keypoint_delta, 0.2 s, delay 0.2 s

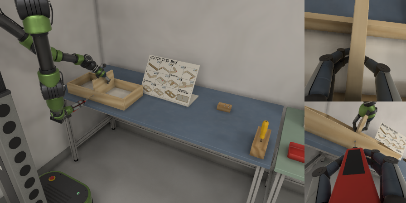R -505 856 1440, 52 5 85, 75 -51 -42, 35, tips 0 -26 144, 12 25 146, -12 26 146. L -358 812 1695, 23 87 44, 88 1 -48, 8, tips 0 11 145, 12 -14 146, -12 -14 147. Base. Camera 905, 0 50 86, 100 1 0

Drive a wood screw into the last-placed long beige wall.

R501498506512491494490507506t500539481i500466485m500467487 L495504495496499503510499495t500464475i500532481m500535479 B500500500
